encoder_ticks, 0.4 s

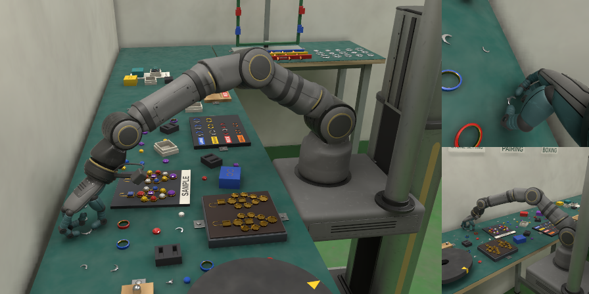R joints -7 50 22 64 -14 33 -5, 633 235 -2, 0 0 -100, 86 51 0, 13, tips 14 22 90, 14 57 91, 5 37 62. Torso joints 395. Base. Camera 447 901 504, -11 -89 -45, -99 12 0
1969,2612,2294,2771,1890,2424,1986,13,14,22,90,14,57,91,5,37,62,395,0,0,2048

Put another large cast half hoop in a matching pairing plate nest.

1968,2613,2294,2770,1890,2424,1986,5,14,25,90,14,51,92,5,37,62,395,0,0,2048
